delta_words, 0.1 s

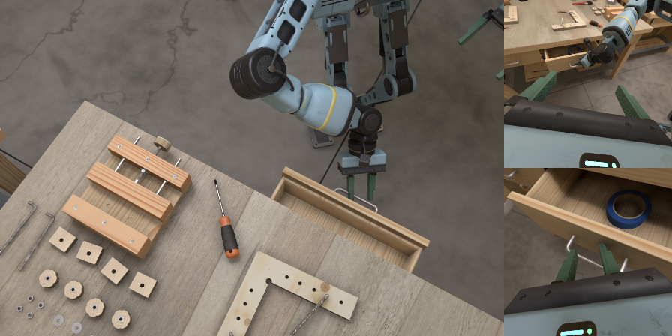R 267 1263 415, 5 69 -72, -99 -6 -12, 40. L 509 989 655, -71 48 -51, -53 11 84, 110. Camera 1340, -1 93 37, 100 1 0

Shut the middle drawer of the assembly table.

R left 27 down 1 near 45 tipnear 4 cw 9 tipright 1 open 1 L right 0
